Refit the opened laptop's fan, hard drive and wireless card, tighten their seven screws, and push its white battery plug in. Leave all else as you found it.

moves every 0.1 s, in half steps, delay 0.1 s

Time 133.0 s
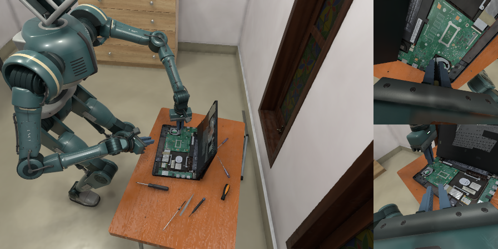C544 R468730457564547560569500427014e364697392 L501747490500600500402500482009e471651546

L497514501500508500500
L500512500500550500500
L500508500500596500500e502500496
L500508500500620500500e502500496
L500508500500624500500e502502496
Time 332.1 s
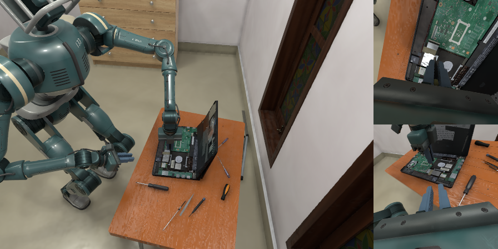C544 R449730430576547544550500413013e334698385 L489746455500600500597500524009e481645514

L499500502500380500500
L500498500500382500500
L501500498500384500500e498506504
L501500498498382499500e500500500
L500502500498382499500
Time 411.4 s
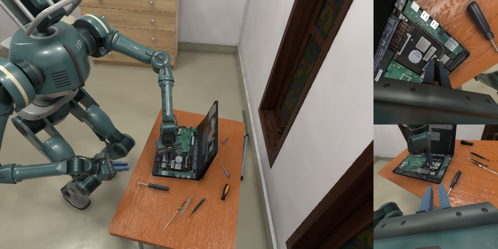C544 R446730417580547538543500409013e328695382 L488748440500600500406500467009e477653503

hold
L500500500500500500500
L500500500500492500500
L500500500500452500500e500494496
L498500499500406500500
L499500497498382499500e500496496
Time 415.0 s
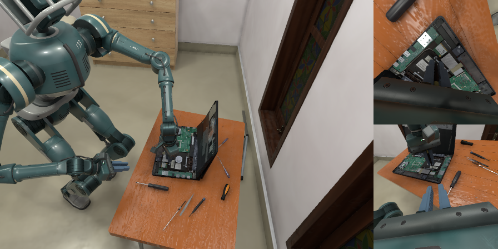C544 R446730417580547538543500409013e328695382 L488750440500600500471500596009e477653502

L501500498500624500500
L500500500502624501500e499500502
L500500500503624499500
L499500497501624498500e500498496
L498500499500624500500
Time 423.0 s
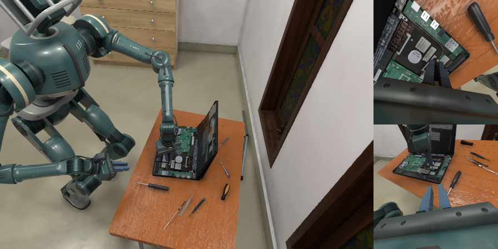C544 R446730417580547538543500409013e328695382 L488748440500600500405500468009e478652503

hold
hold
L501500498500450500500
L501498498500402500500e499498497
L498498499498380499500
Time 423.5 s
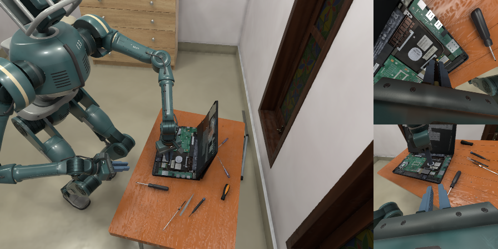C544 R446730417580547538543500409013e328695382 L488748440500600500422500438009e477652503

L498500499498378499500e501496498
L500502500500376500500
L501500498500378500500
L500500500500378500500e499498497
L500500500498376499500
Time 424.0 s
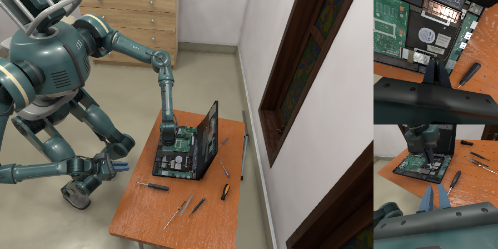C544 R446730417580547538543500409013e328695382 L488748440500600500520500402009e477652502

L501498498498376499500
L500500500500376500500e499500497
L500500500500376500500
L501500498498376499500e500496496
L502500501498376499500
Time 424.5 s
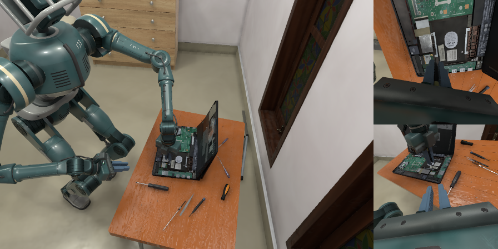C544 R446730417580547538543500409013e328695382 L488748440501600500597500475009e477652502

L500500500498376499500
L500500500497376501500e501498503
L500500500497376501500
L502498501500376500500e500496496
L501500503500376500500
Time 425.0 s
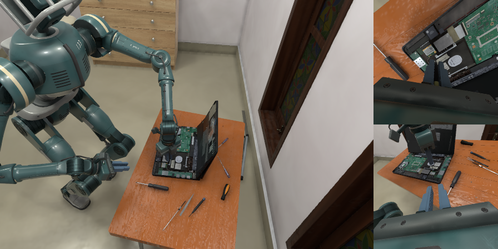C544 R446730417580547538543500409013e328695382 L488748440500600500565500576009e477651502

L502500501498376499500
L500500500498378499500e500498500
L500500500498376499500
L500500500498376499500e501496498
L499502502497376501500
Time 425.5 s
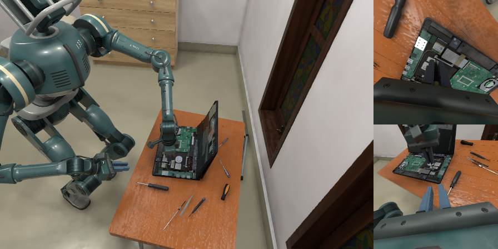C544 R446730417580547538543500409013e328695382 L488748440501600500461500592009e477651502

L499502502497376501500e502498496
L499504502500376500500
L500504500500392500500
L498506499500476500500
L500506500500566500500e499502497
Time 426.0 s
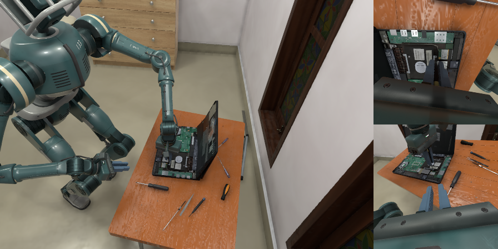C544 R446730417580547538543500409013e328695382 L488749440500600500405500532009e477652502

L500506500500614500500
L503502499500622500500
L503500499502622501500e498500499
L500500500502622501500
L499500497500624500500
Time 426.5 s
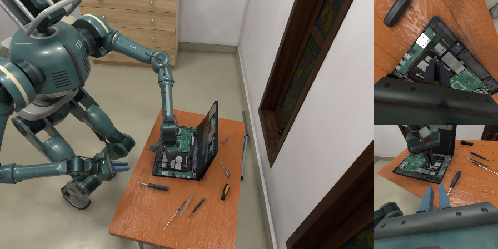C544 R446730417580547538543500409013e328695382 L488749440500600500482500598009e477652502

L500502500500624500500e500500500
L500500500503624499500
L500500500503622499500
L498500499502624501500e500500500
L500500500502624501500
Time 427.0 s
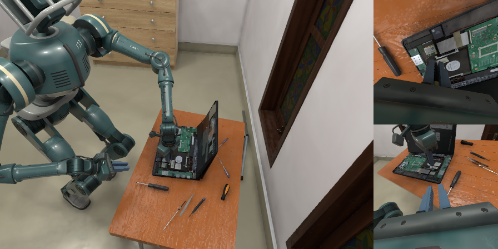C544 R446730417580547538543500409013e328695382 L488750440500600500580500560009e477653502

L499498497500624500500
L498500499502624501500e499498497
L499500502502624501500
L500500500500624500500
L499502502500624500500e501500503
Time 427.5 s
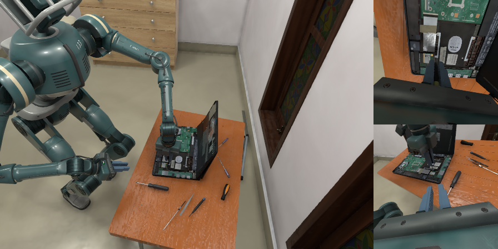C544 R446730417580547538543500409013e328695382 L488749440500600500589500454009e477653502

L500500500501624498500
L500498500503624499500
L499500502502624501500e500498500
L499500502502624501500
L500500500500624500500
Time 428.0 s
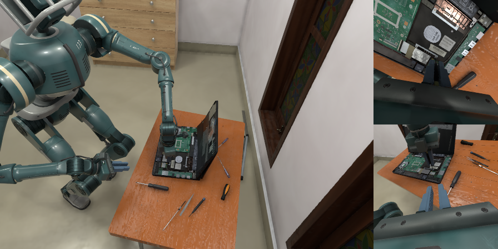C544 R446730417580547538543500409013e328695382 L488749440500600500498500400009e477653502

L500502500502624501500e499500502
L502500501500624500500
L500498500500624500500e502496496
L499498502502614501500
L500492500500574500500
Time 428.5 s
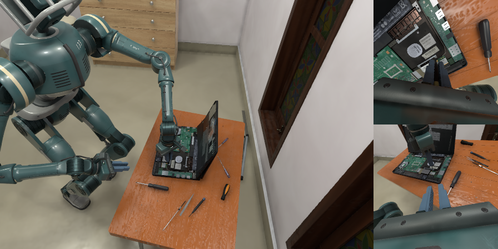C544 R446730417580547538543500409013e328695382 L488749440500600500410500456009e477653502

L500490500500528500500
L502490501
L500496500
L500500500500500500500
hold
L500500500500492500500
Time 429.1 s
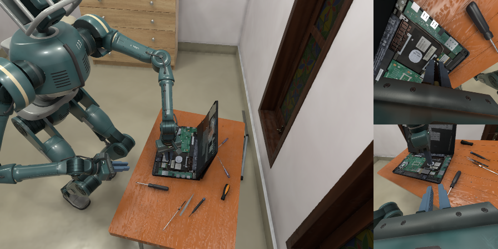C544 R446730417580547538543500409013e328695382 L488748440500600500405500468009e478652503

L501500498500450500500
L499498497500406500500e499496497
L498498499498382499500
L500500500498378499500e501496498
L500502500500376500500
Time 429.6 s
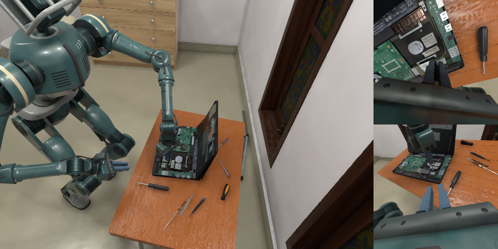C544 R446730417580547538543500409013e328695382 L488747440500600500446500416009e478652503

L501500498500376500500
L500498500498378499500e501498498
L500500500498376499500
L501500498498376499500e500496496
L501500498500376500500
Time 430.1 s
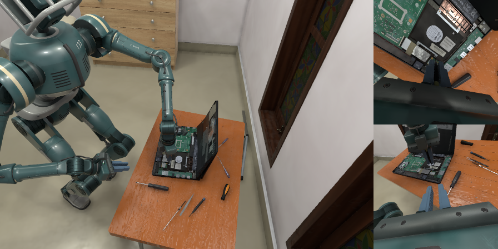C544 R446730417580547538543500409013e328695382 L488748440500600500552500414009e477652502

L501498498500378500500
L500500500497376501500e501498498
L502500501498376499500
L502500501498378499500
L500500500498376499500e500500500
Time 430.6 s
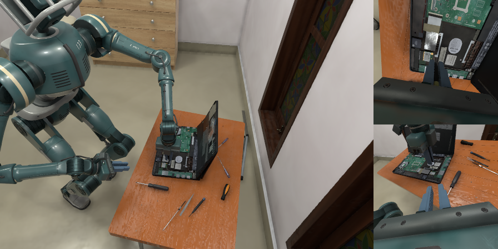C544 R446730417580547538543500409013e328695382 L488747439500600500600499508009e477652502

L499500502497376501500
L500500500497378501500e501496498
L502502501500378500500
L502498501500376500500
L500498500498376499500e501498498
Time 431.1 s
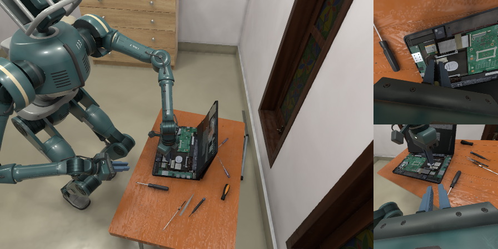C544 R446730417580547538543500409013e328695382 L488748440500600500537500593009e477651502

L499500502498376499500
L500500500498378499500e501496498
L499502502497378501500
L500502500497376501500e500500500
L499504502500376500500
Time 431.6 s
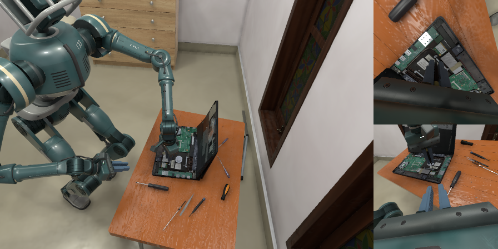C544 R446730417580547538543500409013e328695382 L488748440500600500433500574009e478651502

L500506500500394500500
L500508500500474500500e498502499
L500506500500566500500e499500497
L501504498500614500500
L500502500502622501500
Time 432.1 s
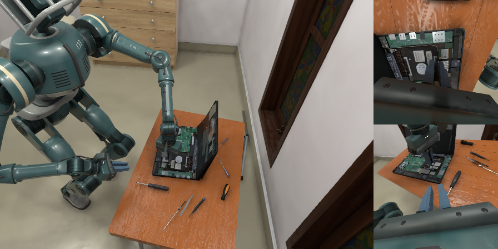C544 R446730417580547538543500409013e328695382 L488749440500600500419500559009e477652502

L500500500502620501500e500500496
L500500500500622500500
L501500498500622500500
L500500500502624501500e499500497
L500500500503624499500
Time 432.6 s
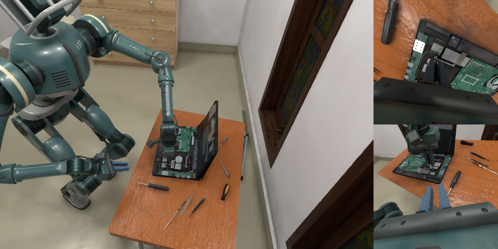C544 R446730417580547538543500409013e328695382 L488749440500600500515500599009e477652502

L501500498501624498500
L498500499500624500500e501500498
L498500499502624501500
L500498500502624501500
L500500500502624501500e499502502
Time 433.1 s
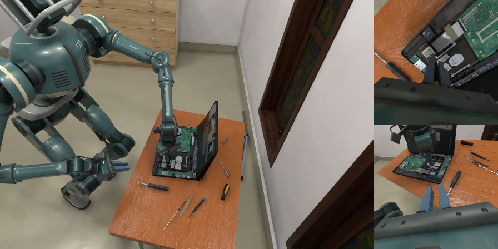C544 R446730417580547538543500409013e328695382 L488749440500600500596500530009e477653502

L499500502502622501500
L498500499500624500500e501498498
L500500500500624500500
L500500500500624500500
L499500502503622499500e500498500
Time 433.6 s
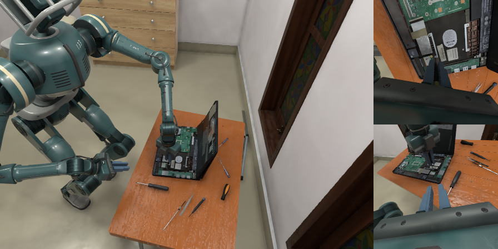C544 R446730417580547538543500409013e328695382 L488749440500600500569500427009e477653502

L499500502503624499500
L500498500500624500500e501496498
L499502502502622501500
L502500501500624500500
L500502500502626501500e500500500
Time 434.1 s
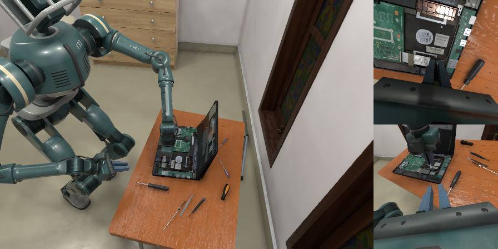C544 R446730417580547538543500409013e328695382 L488749440500600500466500406009e477653502

L502500501500624500500
L501498498500614500500
L499492502500574500500
L500488500500530500500
L500490500
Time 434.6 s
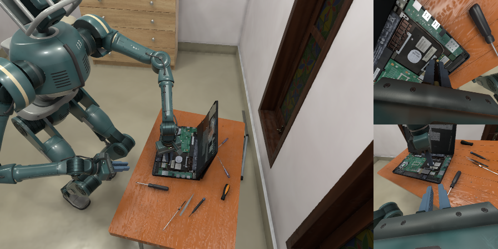C544 R446730417580547538543500409013e328695382 L488748440500600499406500467009e478652503

L500496500
hold
hold
L500504500500452500500e499496493
L500508500500402500500
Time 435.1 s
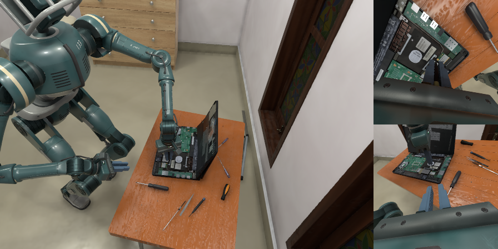C544 R446730417580547538543500409013e328695382 L488748440500600500410500457009e478652503

L500506500500378500500
L498502499500378500500e499500497
L498500499498376499500
L499498497498378499500e500496500
L500500500500376500500
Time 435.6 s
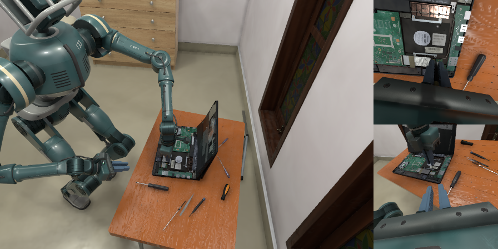C544 R446730417580547538543500409013e328695382 L488748440500600500498500400009e477652502

L503500499500376500500e498498495
L500502500498376499500
L500500500498378499500e501496498
L500500500497376501500
L501498498497376501500
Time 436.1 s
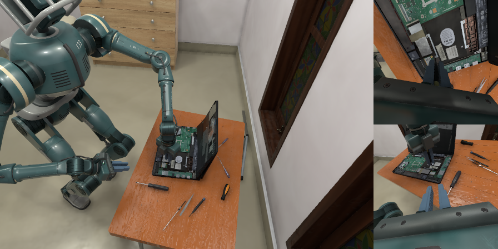C544 R446730417580547538543500409013e328695382 L488748440500600500589499454009e477652502

L502500501500376500500e499498497
L500500500500376500500
L501500498498378499500
L501500503498378499500e501498503
L501500503499378502500
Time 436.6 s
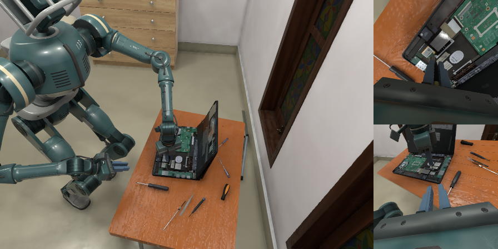C544 R446730417580547538543500409013e328695382 L488749440501600500580499559009e477652502

L500498500497376501500e502496496
L500500500498374499500
L500500500498376499500
L500500500500378500500e499498497
L501500503500376500500
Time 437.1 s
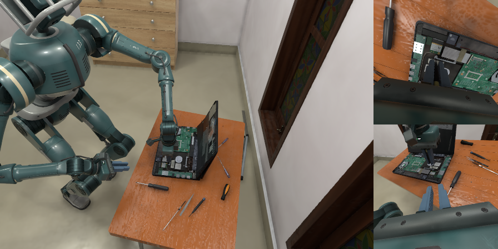C544 R446730417580547538543500409013e328695382 L488749440500600500482500598009e477652502

L500500500498376499500e501496498
L499504502498376499500
L500504500498376499500e499500497
L500504500498392499500
L500506500500472500500
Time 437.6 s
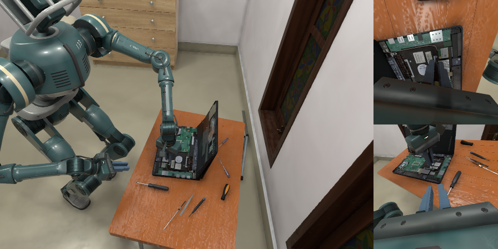C544 R446730417580547538543500409013e328695382 L488749440501600500405501531009e477651501

L500508500500562500500e499506497
L500506500500608500500e500502496
L500506500502618501500
L500506500502618501500
L500506500502620501500e498504499
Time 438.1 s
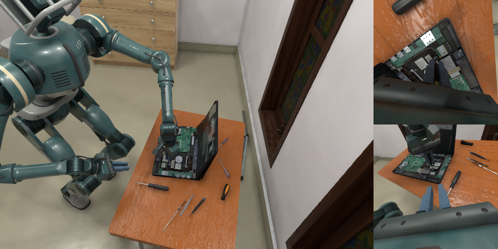C544 R446730417580547538543500409013e328695382 L488750440500600500456500590009e477652501

L500506500500622500500
L500506500501620498500
L500506500501620498500e499502497
L500506500502620501500
L499506502502620501500
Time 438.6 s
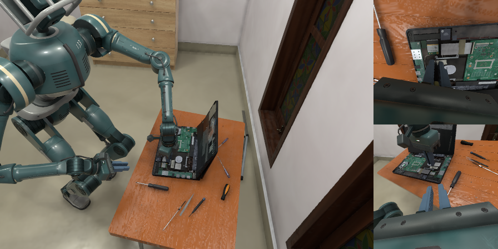C544 R446730417580547538543500409013e328695382 L488750440501600500558500582009e477653501

L497504501502618501500e500502500
L497504501502618501500
L497504501502620501500
L497504501502620501500e498500499
L497504501502618501500
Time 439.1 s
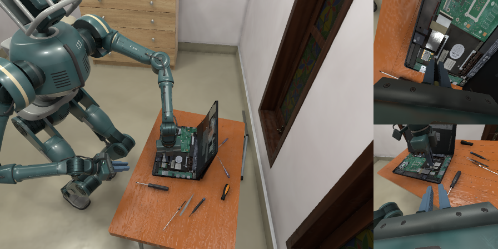C544 R446730417580547538543500409013e328695382 L488750440501600499599499489009e477653502

L497504501502618501500
L497504503502618501500e500502500
L497504503502618501500
L497504503502618501500
L498504504502618501500e501500498
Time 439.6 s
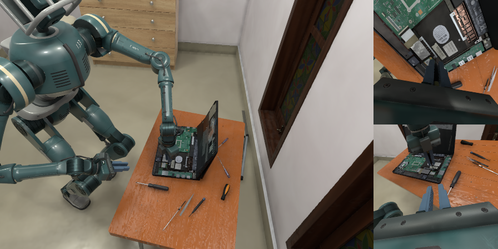C544 R446730417580547538543500409013e328695382 L488750439501600499539499408009e477653502

L498504504502618501500
L498504504504618500500
L498504504503610499500
L500504504503570499500e499498497
L500504504502528501500
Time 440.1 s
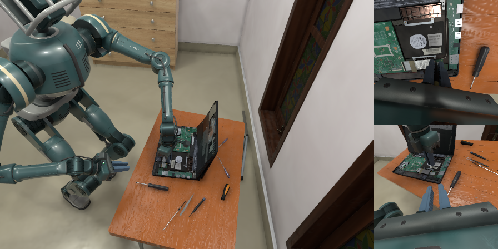C544 R446730417580547538543500409013e328695382 L488750440501600499450499414009e477653502

L500504504502506501500
hold
hold
L501502503
L499500502
L499496502
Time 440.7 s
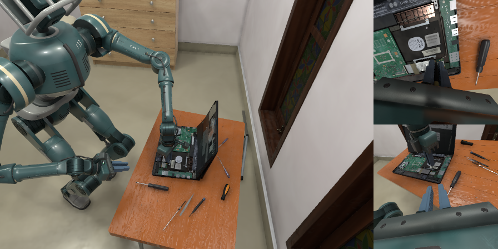C544 R446730417580547538543500409013e328695382 L488750440500600499447499415009e477653502

L501494503
hold
hold
hold
hold
L498498499500456500500
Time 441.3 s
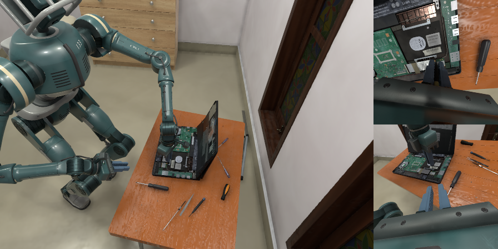C544 R446730417580547538543500409013e328695382 L488749440500600500447500415009e477652502

L498498499500412500500
L497498501498394499500e502496501
L500500500498394499500
L501498498500392500500e500496496
L501500498500392500500
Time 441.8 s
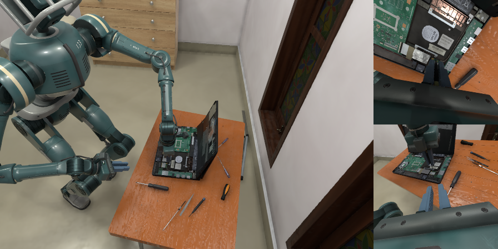C544 R446730417580547538543500409013e328695382 L487749440500600500532500405009e477652502

L501500498498392499500
L500500500498392499500e500498500
L500500500500392500500
L501500498500392500500e498498495
L501502498497394501500
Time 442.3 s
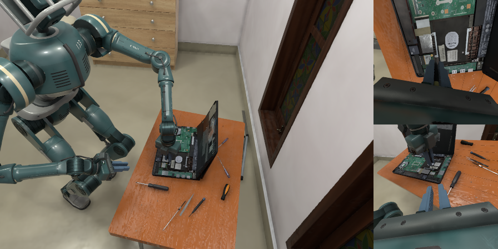C544 R446730417580547538543500409013e328695382 L488749440500600500596500473009e477652501

L503502499498392499500e500500496
L502502501500392500500
L502500501500398500500
L500500500498436499500
L500502500498474499500
